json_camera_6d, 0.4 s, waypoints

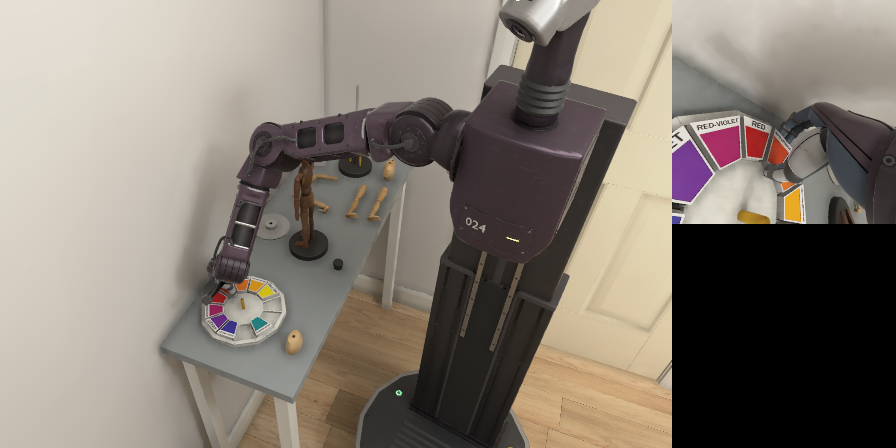R -261 150 1312, 15 60 78, -66 -53 53, 37, tips 13 11 105, 21 61 105, 5 61 105, -8 36 47, -18 35 43. Base. Camera 1042, 0 -72 -69
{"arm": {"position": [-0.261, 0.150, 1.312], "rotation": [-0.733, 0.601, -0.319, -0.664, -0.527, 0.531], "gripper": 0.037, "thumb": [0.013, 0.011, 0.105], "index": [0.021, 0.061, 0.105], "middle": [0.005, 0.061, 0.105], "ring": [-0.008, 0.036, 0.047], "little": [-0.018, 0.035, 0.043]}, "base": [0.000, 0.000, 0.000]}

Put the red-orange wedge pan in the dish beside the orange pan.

{"arm": {"position": [-0.261, 0.149, 1.311], "rotation": [-0.733, 0.601, -0.319, -0.663, -0.527, 0.531], "gripper": 0.041, "thumb": [0.013, 0.008, 0.105], "index": [0.021, 0.064, 0.106], "middle": [0.005, 0.064, 0.105], "ring": [-0.008, 0.035, 0.047], "little": [-0.018, 0.034, 0.043]}, "base": [0.000, 0.000, 0.000]}
